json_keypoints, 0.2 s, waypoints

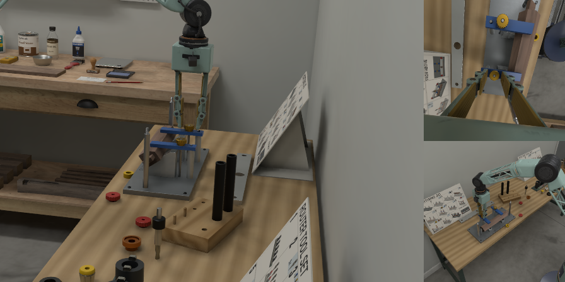R 881 -27 1001, 0 0 -100, -92 39 0, 43. Camera 386 -1909 1558, 28 91 -30, 96 -27 6
{"arm": {"points": [881.2, -27.3, 1121.1, 910.5, -39.6, 1001.1, 852.4, -15.2, 1001.0]}}

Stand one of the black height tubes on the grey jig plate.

{"arm": {"points": [879.7, -32.6, 1136.1, 909.3, -44.4, 1016.2, 850.8, -20.9, 1016.0]}}
